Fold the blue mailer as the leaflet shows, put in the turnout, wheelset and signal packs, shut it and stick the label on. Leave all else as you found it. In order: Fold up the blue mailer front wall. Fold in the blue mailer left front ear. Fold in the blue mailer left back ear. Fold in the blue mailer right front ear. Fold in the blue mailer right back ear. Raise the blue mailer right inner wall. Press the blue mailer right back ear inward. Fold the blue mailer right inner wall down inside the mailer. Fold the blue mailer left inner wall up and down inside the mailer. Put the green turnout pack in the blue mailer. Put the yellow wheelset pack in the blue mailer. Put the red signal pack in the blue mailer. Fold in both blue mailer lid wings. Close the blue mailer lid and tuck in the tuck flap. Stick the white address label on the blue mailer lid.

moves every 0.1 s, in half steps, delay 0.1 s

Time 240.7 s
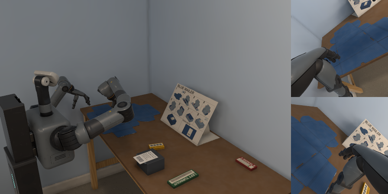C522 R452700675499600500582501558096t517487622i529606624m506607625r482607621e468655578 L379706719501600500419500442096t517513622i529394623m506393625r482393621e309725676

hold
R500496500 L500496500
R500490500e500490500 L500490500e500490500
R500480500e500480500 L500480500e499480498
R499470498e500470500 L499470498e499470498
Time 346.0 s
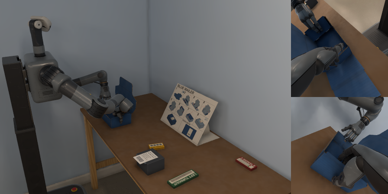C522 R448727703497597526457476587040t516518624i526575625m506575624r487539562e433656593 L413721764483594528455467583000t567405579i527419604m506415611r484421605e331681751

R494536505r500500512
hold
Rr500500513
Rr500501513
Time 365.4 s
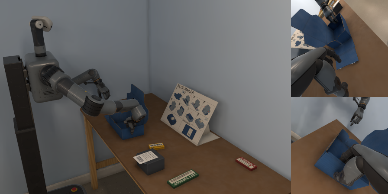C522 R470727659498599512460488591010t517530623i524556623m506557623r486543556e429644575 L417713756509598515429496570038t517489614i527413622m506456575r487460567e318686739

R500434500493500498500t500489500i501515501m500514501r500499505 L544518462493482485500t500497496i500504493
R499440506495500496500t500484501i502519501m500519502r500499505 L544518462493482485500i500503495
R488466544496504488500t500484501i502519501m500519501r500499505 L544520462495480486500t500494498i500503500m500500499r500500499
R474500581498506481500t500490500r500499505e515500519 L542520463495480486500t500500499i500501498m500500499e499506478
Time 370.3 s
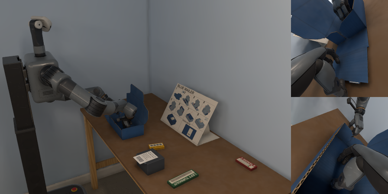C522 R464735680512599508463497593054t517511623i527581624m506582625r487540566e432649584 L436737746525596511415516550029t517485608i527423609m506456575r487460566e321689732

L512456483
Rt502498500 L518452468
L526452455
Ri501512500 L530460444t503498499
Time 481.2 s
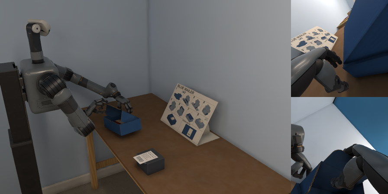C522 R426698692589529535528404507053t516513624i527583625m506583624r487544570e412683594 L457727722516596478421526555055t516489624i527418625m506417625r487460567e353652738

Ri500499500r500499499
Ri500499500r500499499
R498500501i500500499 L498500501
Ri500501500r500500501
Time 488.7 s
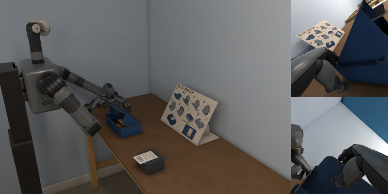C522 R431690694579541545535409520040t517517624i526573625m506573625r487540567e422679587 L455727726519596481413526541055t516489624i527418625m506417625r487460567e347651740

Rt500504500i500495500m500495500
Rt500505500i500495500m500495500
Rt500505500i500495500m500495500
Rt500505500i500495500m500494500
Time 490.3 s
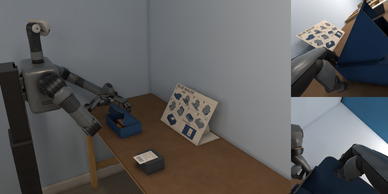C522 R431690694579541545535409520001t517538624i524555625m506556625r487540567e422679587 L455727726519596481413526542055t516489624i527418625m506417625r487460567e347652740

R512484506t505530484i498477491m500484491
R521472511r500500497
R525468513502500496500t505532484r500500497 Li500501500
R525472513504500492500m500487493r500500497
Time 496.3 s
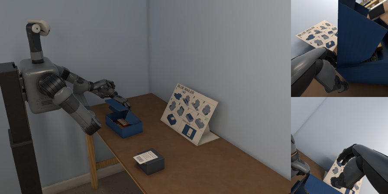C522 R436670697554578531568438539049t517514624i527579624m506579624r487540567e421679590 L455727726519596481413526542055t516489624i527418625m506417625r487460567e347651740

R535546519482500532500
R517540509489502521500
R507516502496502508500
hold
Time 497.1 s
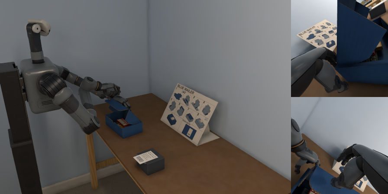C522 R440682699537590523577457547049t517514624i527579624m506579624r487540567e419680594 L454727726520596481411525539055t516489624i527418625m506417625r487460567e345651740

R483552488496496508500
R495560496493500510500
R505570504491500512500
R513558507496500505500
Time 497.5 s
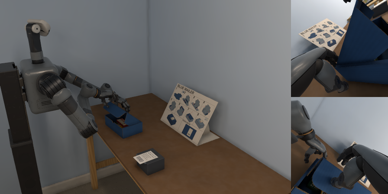C522 R437695697531593520578463550049t517514624i527579624m506579624r487540567e417682588 L452727726520596482411526537055t516489624i527417625m506417625r487460567e343651741

R517538509502500499500
R521526511500500503500
R524524512494500509500t501504500e511492514
R519524511t501505500 L499500498
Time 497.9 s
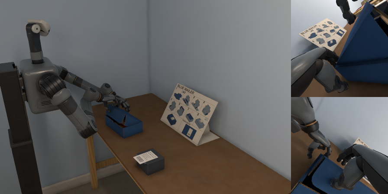C522 R440703699528594518579467551052t516511624i527579624m506579624r487540567e416683588 L452727727520596482411526537055t516489624i527417625m506417625r487460567e343651741

R513526507t501506500
R504526502505500494500t501507500 Li500502500
R496528495507500487500t502508500
R492532493509500483500t502508500
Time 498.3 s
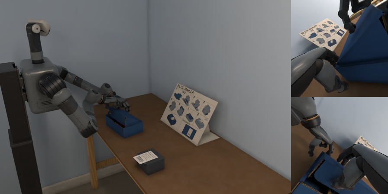C522 R441708700528594519579466551052t516511623i527579624m506579624r487540567e417682589 L452727727520596482410526536055t516489624i527417625m506417625r487460567e343651741

R492532493511500484500t502508500
R495522496507500490500t501506500i500498500m500498500
Rt501507500i500496500m500496500r500500498 Li500502499
Rr500500497
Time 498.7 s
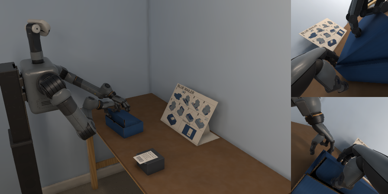C522 R440713699537590523576456549050t517513624i527580624m506580624r487540567e415684585 L452727727520596482410525536055t516489624i527417625m506417625r487460567e343651741

Ri500497500
Rr500500497 Li500502500
Rt501506499
R502502496494500509500t500503500i500499500m500499500r500500499
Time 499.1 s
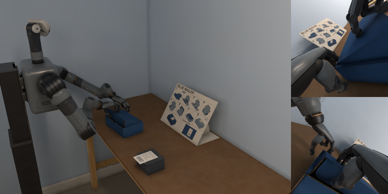C522 R440713699537590524575456549050t516513624i526578625m506579625r487541563e415684585 L452727727520596482410525536055t516489624i527417624m506417625r487460567e343651741

R504500492487500520500t500499500i500501500m500501500r500500502
R506500488482502526500r500500502
R506500485482502529500t501500500i500501500m500501500e506494511
R506504488482500529500t500501500i500501500 Li500502501
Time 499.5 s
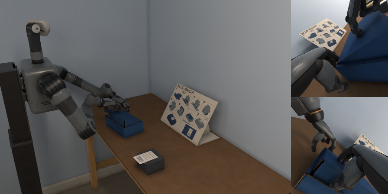C522 R440712697524596516580471552058t516508624i527581625m506583625r487541564e415684586 L452727726520596482411526537055t516489624i527417624m506417625r487460567e343651741

R504512492482500526500t500499500i500503500m500501500
R499520496484502525500i500503500m500501500
R499522496487502520500t500499500e511492514
R498520497491500512500e519490508
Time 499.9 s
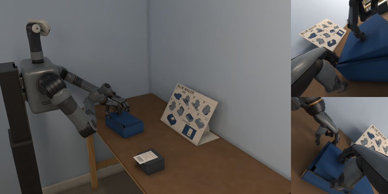C522 R439715696507600505584492554060t516507624i527583625m506585624r487541564e415683589 L452727726520596482411526537054t516489624i527419625m506417625r487460567e343651741

R499522496t500501500e516492501
R500522497e509496498 Li500500499
R502518499i500499500
R499518498i500499500
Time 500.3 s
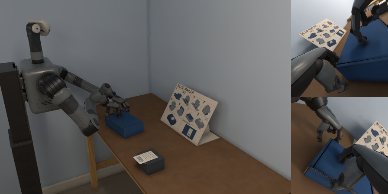C522 R439718695504600503584495554060t516508624i527584624m506585624r487541564e418681590 L452727726520596482411526537054t516489624i527419625m506417625r487460567e343651741

Li500499500
hold
hold
R507476502496500505500t501499500i499495501m500496501r500500503 L510496513t500496500i500501500m500504500
R516442501i499489501m500491501e527482509 L517488525t500491500m500509500
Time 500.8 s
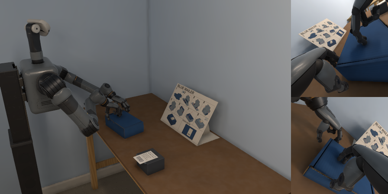C522 R439718695505600504584494554060t516508624i527584624m506585624r487541564e418681590 L452727726520596482411526537055t516489624i527418625m506417625r487460567e343651741

R534438472502500496500i499488500m500488500e535482473 L509470526t501495500i500503500m500502500
R549462432507500487500t500501500i500497500m500495500e524492426 L495454519t501483497i499511499m500507498r500500498e484478512
R552478410511500484500t500519498i500495498m500494498r500500498e513496402 L487446515t500498500i500505500m500504500r500500501e478474514
R552480407511500484500t500502500i500497500m500498500r500499500e507492397 L487446510502502499500t500499500i500504500r500500501e484468515
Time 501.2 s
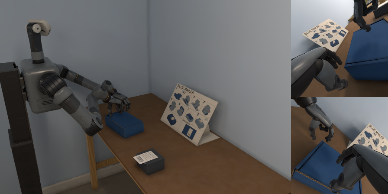C522 R446708689508600505584491554050t517507624i526573625m506575625r487541567e424679583 L454721732520596482411526537041t517480624i526422624m506423624r487460566e343648742

R552484410509502483500t500503500m500495500e502488398 L497456490507512502500t500494499i500503500m500503500r500500501e501462514
R550486411508502484500t500503501m500497501r500500501 L504468466513522507500t502478494i499511498m500509497r500500497
R551486408508500484500t500505500 L508472451517526509500t500499500i500501500m500501500r500500499
R548488405509500486500t500506500 L507472450517526509500t499509502i500498501m500498501r500500501
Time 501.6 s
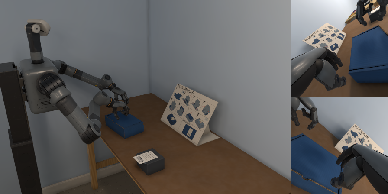C522 R458704670520597512582477552039t517515624i526571625m506571625r487540567e424676561 L452712729517598486414522546024t517470622i526429624m506430623r487460566e343640746

R544488403511500484500t500504500i500499500e477460397 L503470448517528509500m500495502r500500502
R541488406509500483500t501517496i499492498m500493497r500500498e472452401 L504470449517528509500
R540490404509502483500t500503500i500499500m500500499r500500499e464448407 L505472451517528509500
R539492402511502484500i500502500m500502500r500500501 L505474454514526509500
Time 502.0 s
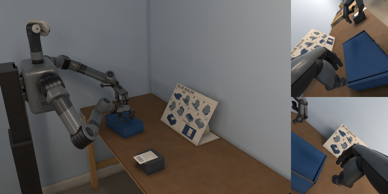C522 R469701649531593519579463550028t517524623i525568624m506569624r487540567e419668538 L453706719508600497424508564034t516478624i526427625m506428624r487460567e351632746

R536494402511500484500r500500501 L503484470509516506500
R530496401509500483500 L501494489
R525496401509500483500
R523496402511502484500e418474452
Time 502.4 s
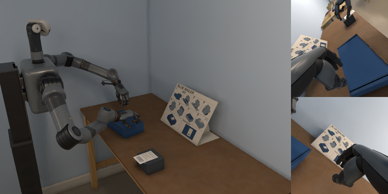C522 R477700628542587526574450546030t517523624i526570624m506570624r487540567e408657521 L454702713504600504432500574035t516479624i526427625m506428625r487460567e356627746

R522498400511502484500e400500471
R520500404511500484500e374538496
R512504423507500487500e379560522
R507506450504502492500e393574551
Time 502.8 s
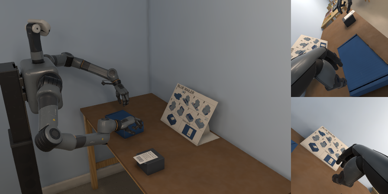C522 R482698607552579533567439542031t517523624i526570624m506570624r487540567e387656514 L454703713504600503432500573035t516479624i526427625m506428625r487460567e356628746

R504504466504502495500e392594590
R503504468504502495500e405586606
R500508464502502496500e432558589
R502502466504500495500e458536567
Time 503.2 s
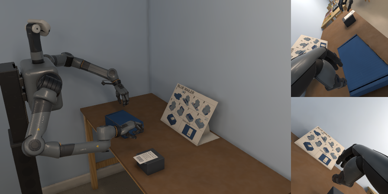C522 R483699597556576534564434540031t517523624i526570624m506570624r487540567e365673530 L454702713504600503432500573035t516479624i526427625m506428625r487460567e356628746

R502504450505500494500e463530566
R499508423507500490500e463524566
R491512403509500486500e468512544
R485516395509502483500e477498513
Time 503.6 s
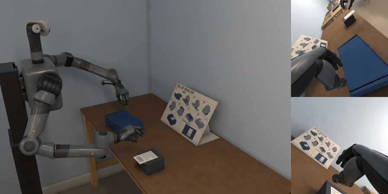C522 R483700586560571537560430537031t517523624i526570624m506570624r487540567e356680545 L454702713504600503432500573035t516479624i526427625m506428625r487460567e356627746

R483518395509502483500e485492494
R478520396511502484500e491490489
R480516422509500488500e495490486
R491506462
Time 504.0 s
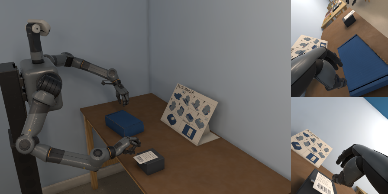C522 R479703563569560541551420531031t517523624i526570624m506570624r487540567e352679545 L454702713504600503432500573035t516479624i526427625m506428625r487460567e356628746

R500500493
hold
hold
hold
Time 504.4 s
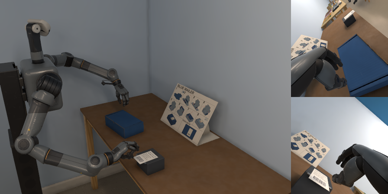C522 R478704559570557542549418529031t517523624i526570624m506570624r487540567e352678544 L454702713504600503432500573035t516479624i526427625m506428625r487460567e356628746

R497532510500502500500
R496562518e505510514
R498570524500502500500e511506504
R507562525e518510504
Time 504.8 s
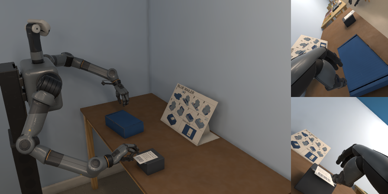C522 R478711561571557542549418529031t517523624i526570624m506570624r487540567e353680546 L454702713504600503432500573035t516479624i526427625m506428625r487460567e356628746

R530544530
R549524531
R539510521498500501500
hold
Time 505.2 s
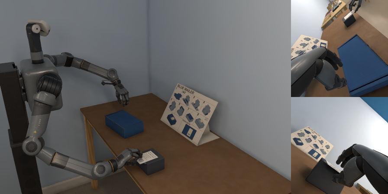C522 R483720567571557542549418529031t517523624i526570624m506570624r487540567e359683547 L454702713504600503432500573035t516479624i526427625m506428625r487460567e356628746

hold
hold
hold
Rt500505499i500498500m500498500
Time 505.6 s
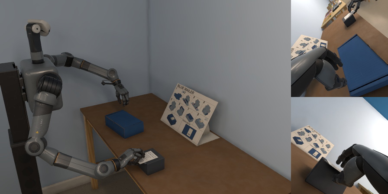C522 R485721568571558541550418529031t517523624i526570624m506570624r487540567e361683548 L454702713504600503432500573035t516479624i526427625m506428625r487460567e356628746

Rt500507499i500496500m500496500
Rt500506500i500496500
Ri500496500m500496500
Rt500502500i500496500m500496500
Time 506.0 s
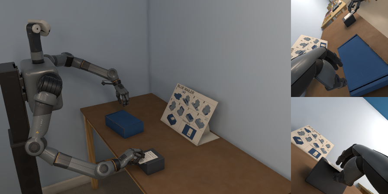C522 R485721568571558541550418529022t517529623i525567624m506567624r487540567e361683547 L454702713504600503432500573035t516479624i526427625m506428625r487460567e356628746

Rt500504500i500496500m500496500
Ri500495500m500496500
Rt500504500i500495500m500496500
Rt500504500i500495500m500496500
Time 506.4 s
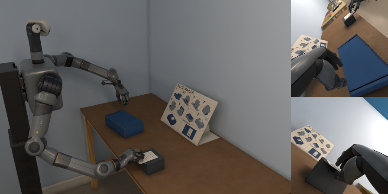C522 R485721568571558541550418529014t517532624i525562625m506563624r487540567e361683547 L454702713504600503432500573035t516479624i526427625m506428625r487460567e356628746

Rt500504500i500495500m500496500
Rt500504500i500495500m500496500
Rt500504500i500499500m500496500
Rt500505500m500495500
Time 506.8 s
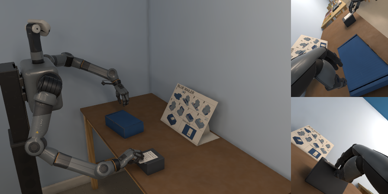C522 R485721568571558541550418529005t517536624i524558625m506558624r487540567e361683547 L454702713504600503432500573035t516479624i526427625m506428625r487460567e356628746

Rt500505500i500500499m500501500
R501502502t500503499i500495499m500498499
Rt501506497i499493498m500495497r500500498
Rt501509496i499491497m500493496r500500497
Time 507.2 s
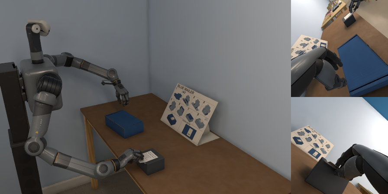C522 R485721567571557541550418529003t517539624i524558625m506558625r487540567e361683547 L454702713504600503432500573035t516479624i526427625m506428625r487460567e356628746

Rm500494497
Ri499494498r500500497
Rt501508497r500500497
Rt501504499i500496499m500497499 L500500500
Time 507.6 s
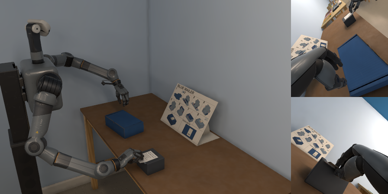C522 R485721568571557541549418529001t517539623i524556625m506556624r487540564e361683548 L454702713504600503432500573035t516479624i526427625m506428625r487460567e356628746

Rr500500497
hold
hold
hold
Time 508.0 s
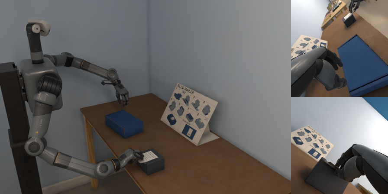C522 R485721568571557541549418529002t517538623i524556625m506557624r487540560e361683548 L453702713504600503432500573035t516479624i526427625m506428625r487460567e356628746

hold
R501500502
R501484502r500501501
R500462500
R496438498t502507498
R490424497t501506498i500498499
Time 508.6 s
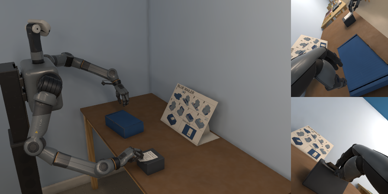C522 R485717568570558541550418529000t517539623i524554624m506554623r487541560e359682546 L454703713504600503432500573035t516479624i526427625m506428625r487460567e356628746

R488418497i500497499m500498499r500500499
R489424496t500506498i500496499
R495454496t500507498m500497499r500501498
R499484498i500495499r500501498
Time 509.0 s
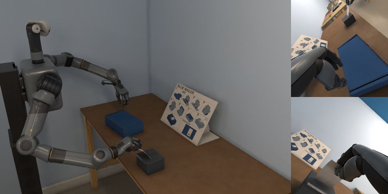C522 R483700567570558541550419529000t517540623i524554624m506554623r487541560e354677540 L453702713504600503432500573035t516479624i526427625m506428625r487460567e356628746

Rt501508498r500501498
Rt501508497i500495498m500497499r500501498
Rt501509497m500496499
hold
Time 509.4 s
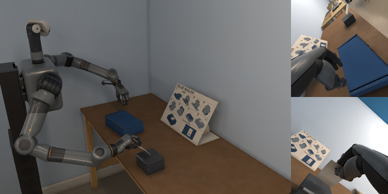C522 R483698567571558541550418529000t517540623i524553625m506554624r486543557e354676539 L454702713504600503432500573035t516479624i526427625m506428625r487460567e356628746

hold
R499502498
hold
hold
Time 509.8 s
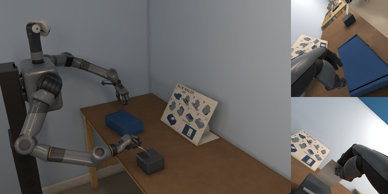C522 R483698566571558541550418529000t517540623i524553624m506553624r486543557e354676539 L454702713504600503432500573035t516479624i526427625m506428625r487460567e356628746

R500500500
hold
R507488520
R519466554
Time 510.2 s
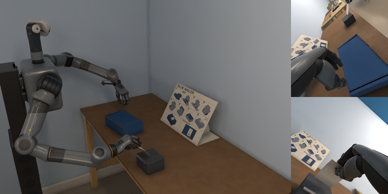C522 R483698567571558541550418529000t517540623i524553624m506553624r486543557e354676539 L454702713504600503432500573035t516479624i526427625m506428625r487460567e356628746

R524450580
R525446589499498498500
R522448589
R521448590500498500500
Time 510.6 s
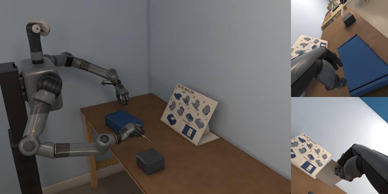C522 R488688584570558542549418530000t517540623i524553624m506553624r486543557e358678539 L454702713504600503432500573035t516479624i526427625m506428625r487460567e356628746

R518452589
R516454591500498500500
R515456595
R511460597500498500500
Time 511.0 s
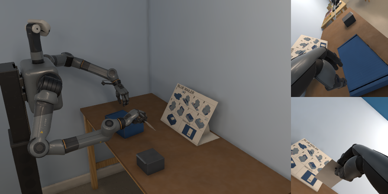C522 R492678603570558542549418530000t517540623i524553624m506553624r486543557e368680537 L454702713504600503432500573035t516479624i526427625m506428625r487460567e356628746

R506464596
R501468597500498500500e563510517
R497474601500496497500e561512527
R492480602e555516539
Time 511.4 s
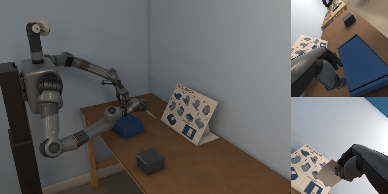C522 R493671625569558543549418531000t517540623i524553624m506553624r486543557e382682540 L454702713504600503432500573035t516479624i526427625m506428625r487460567e356627746

R487486601500498500500e545522552
R481492600e532522561
R471502600500498500500e514524567
R463512596500496500500e495524572
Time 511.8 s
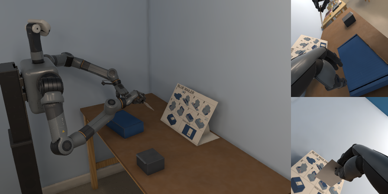C522 R490668647569557544548418532000t517540623i524553624m506553624r486543557e391686551 L454702713504600503432500573035t516479624i526427625m506428625r487460567e356627746

R455524590t502508497i500494498m500496497e476522574
R449532585e473514561
R445538580500498500500e492506532
R442546572e505502514
